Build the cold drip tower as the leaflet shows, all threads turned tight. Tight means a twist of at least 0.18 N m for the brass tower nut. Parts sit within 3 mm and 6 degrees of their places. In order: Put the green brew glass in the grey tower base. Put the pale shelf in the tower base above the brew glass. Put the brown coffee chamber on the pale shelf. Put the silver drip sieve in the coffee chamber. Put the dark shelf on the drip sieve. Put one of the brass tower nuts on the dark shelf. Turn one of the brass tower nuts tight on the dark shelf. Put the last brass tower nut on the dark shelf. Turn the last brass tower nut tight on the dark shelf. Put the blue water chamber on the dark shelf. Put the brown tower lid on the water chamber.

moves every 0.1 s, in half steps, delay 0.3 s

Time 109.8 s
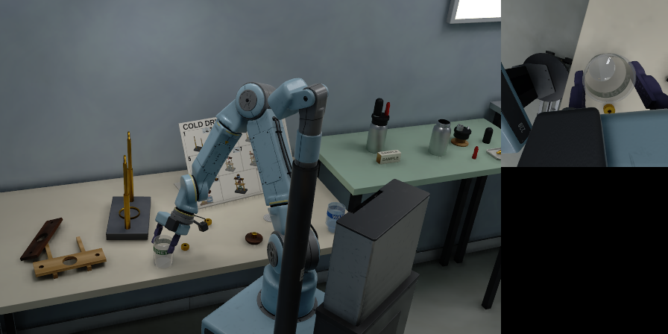C529 R454770606468587462423500564056e512656627

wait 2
R500490500
R498476502
R495462513500504500500
R490456529500510500500
R481458555502516500500
R472466580502522498500
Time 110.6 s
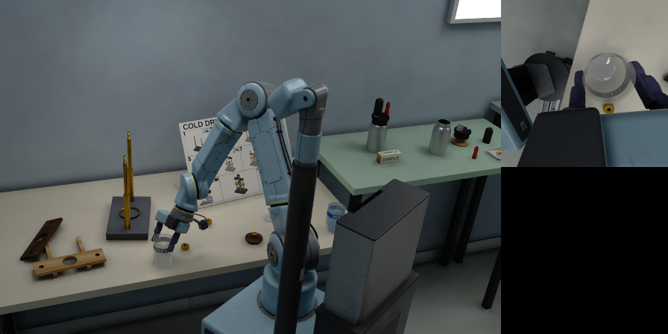C529 R454766607468587462424500565056e514652623

R465476595502526498500
R464484598502528500500
R464490600500528500500
R466494597500526502500
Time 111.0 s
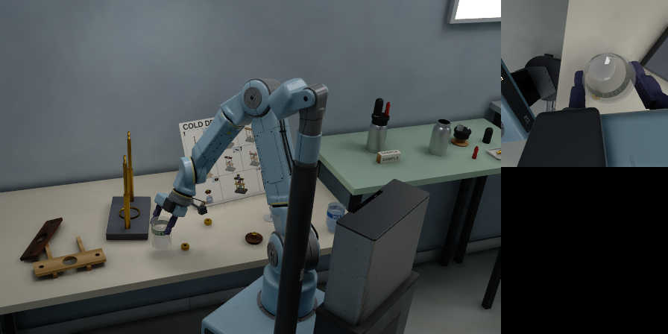C529 R449758621464587467433500575056e515650620

R467498593500524502500
R469498586500524502500
R473500573500520502500
R480500560500516502500
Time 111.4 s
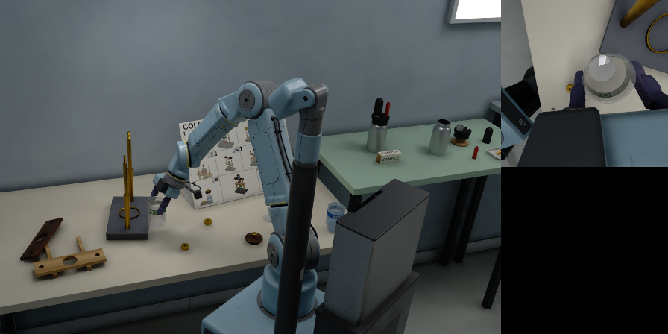C529 R442756640459587474448500585056e512653624

R485500542500512500500
R490498529500508500500
R493498514
R497500507
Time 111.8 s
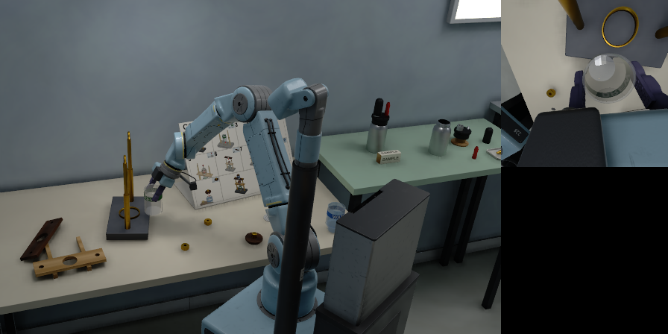C529 R436756656454587481461500592056e509659629

hold
hold
hold
hold
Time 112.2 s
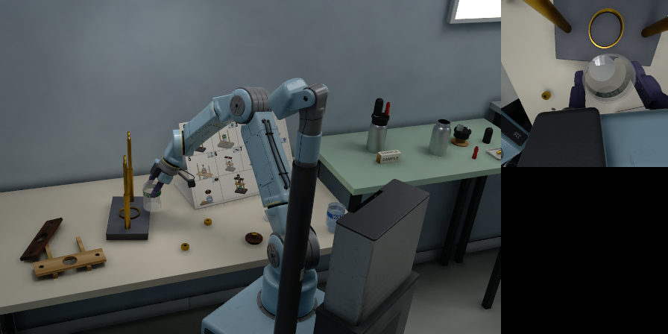C529 R434756660454587482465500594056e508660631

hold
R487498499
R471498496
R450498494502502500500
R437496493
R435498492
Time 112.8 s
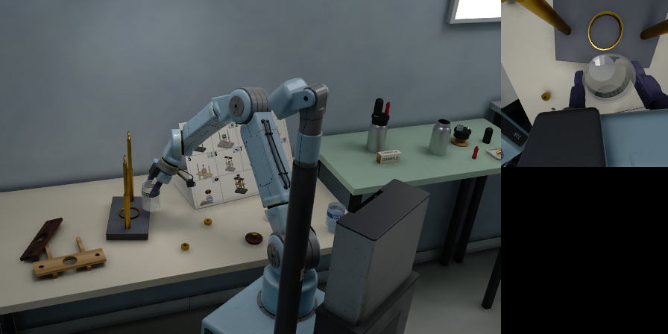C529 R432756660454587482465500593056e507660631

R443504494
R465514497
R483524498
R496524499e489512504
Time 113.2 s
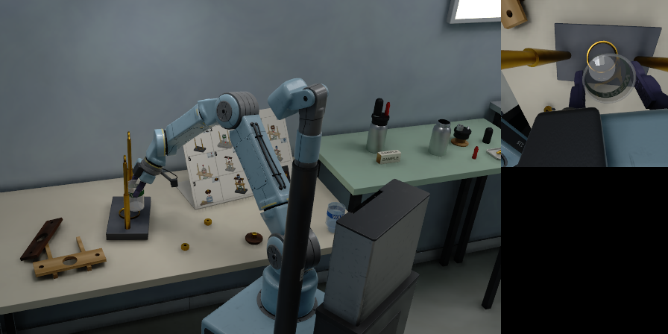C529 R419756658454587483465500594056e499664629

R500520498e493510504
R502516500e495508505
R502514500
hold
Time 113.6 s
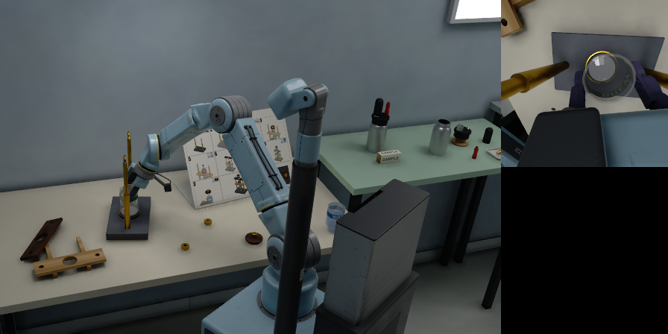C529 R415761658454587483465500594056e494668630

hold
hold
R500500500500500500500
hold
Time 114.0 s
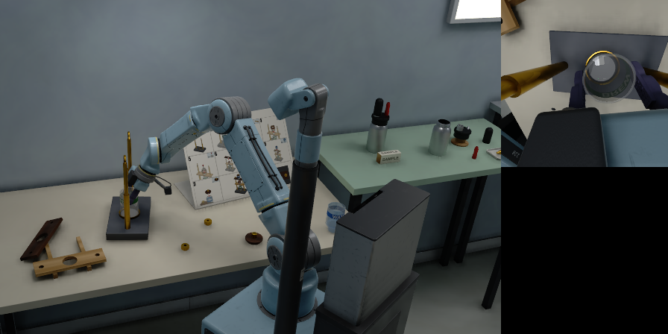C529 R416762658453587483465500594056e494668631

hold
hold
R500500500500500500516
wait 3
R500500498
R503500493
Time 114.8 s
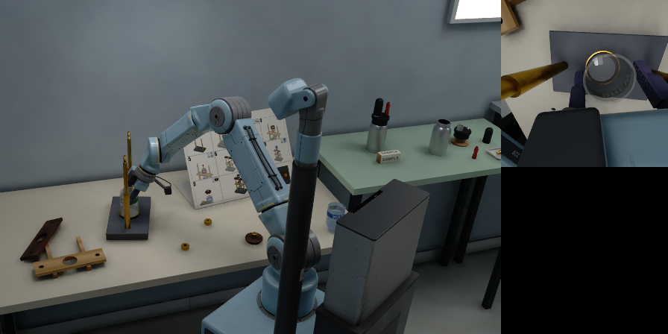C529 R416762658453587483465500594072e494668631

R504500491
R503500493
hold
hold
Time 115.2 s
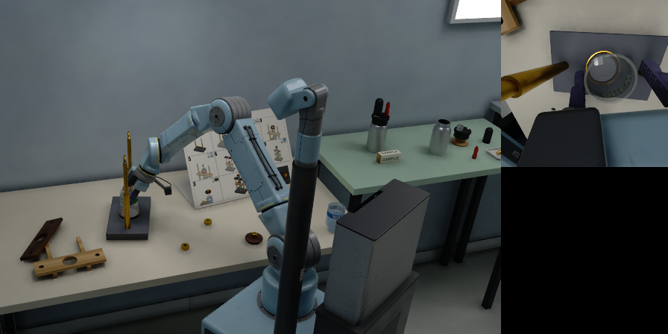C529 R416762657453587483465499594072e494668630

hold
R500488502
R500472502
R500454500
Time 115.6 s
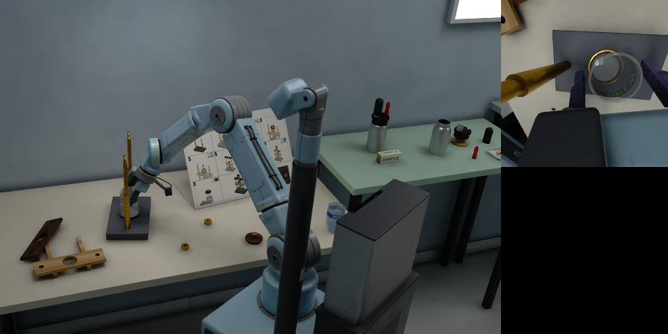C529 R416762656453587483465500594072e494668630

R504444499500500498496
R525448501
R548458504
R564476503500500498500
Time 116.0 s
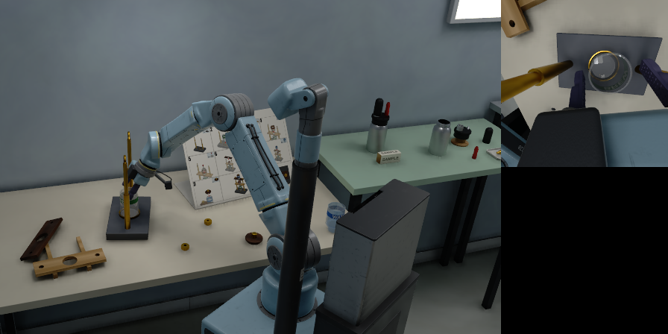C529 R417753656454587483465500594070e496663627

R568490492501498496500
R560500465503498493500
R552506436504498491500
R536512412506498489500
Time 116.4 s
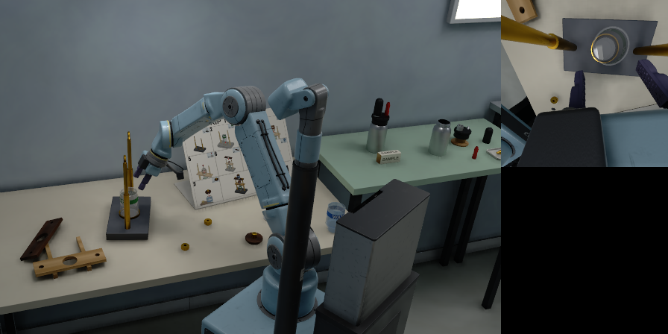C529 R427747657455588483465500594068e503658624

R526518400506498489500
R513520397505498487500
R502520397505498487500
R482520399505496485500
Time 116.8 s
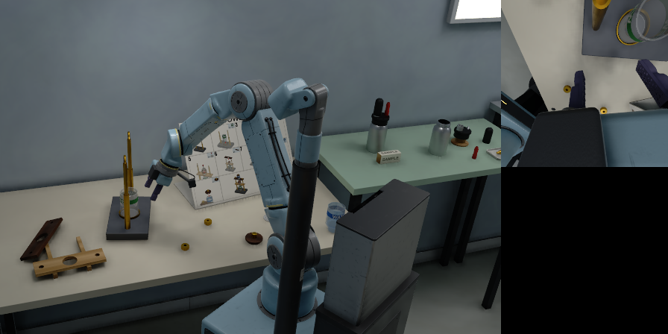C529 R437749642461591486464499593068e508650616

R465522405507496484500
R443522416507498484500
R430520429507498484500
R417520446505496485500
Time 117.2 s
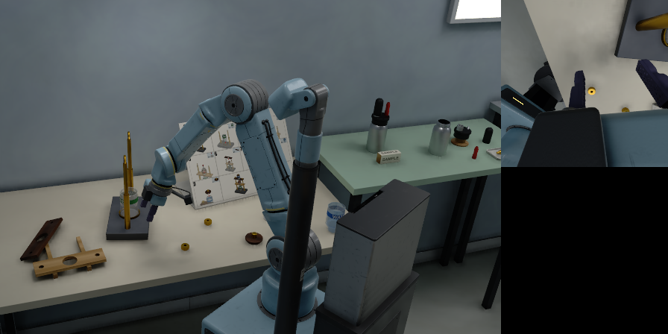C529 R436754619471595489462499593068e503646603

R408518454505496487500e417542455
R405518465505498487500
R401516470505498487500
R400520474505498487500
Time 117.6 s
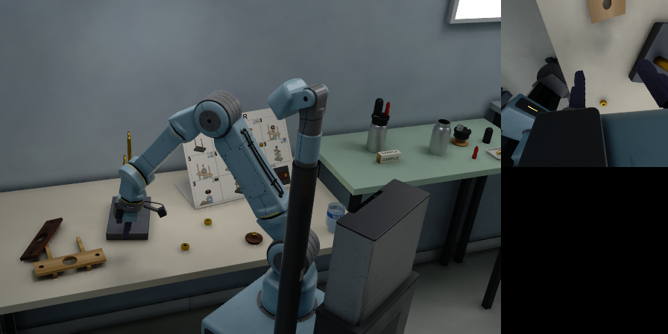C529 R420758605483598493460499592068e487650591

R409522475506498489500
R420524478504498491500
R435524483504498491500
R457524489503498493500
